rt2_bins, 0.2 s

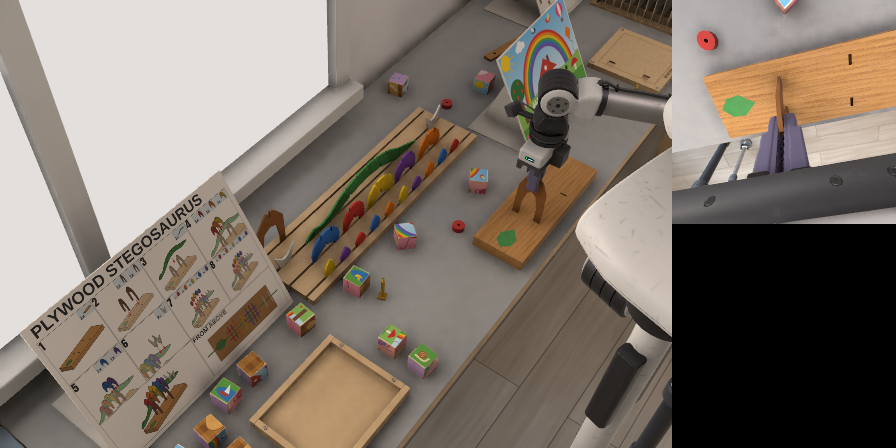R 536 -134 123, 0 1 -100, 26 -96 -1, 4. Base. Camera -103 800 1232, 53 -38 -75, -59 -81 -1

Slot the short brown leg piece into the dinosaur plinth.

0 128 129 128 127 127 128 255 128 128 128
